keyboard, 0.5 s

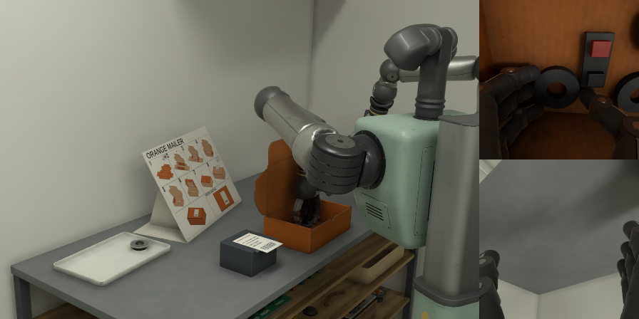R 435 502 1938, -12 94 32, -93 1 -37, 126, tips 0 -76 145, 23 73 147, 0 74 147, -23 74 147. L 221 698 1792, -1 100 0, -59 0 -80, 49, tips 0 31 145, 23 -28 146, 0 -36 147, -23 -23 145. Base. Camera 721, 1 27 96, 100 -2 0

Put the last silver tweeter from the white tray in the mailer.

L> r12 z9 thumb 0 4 0 index 0 -5 0 middle 0 0 -1 ring 0 -10 1
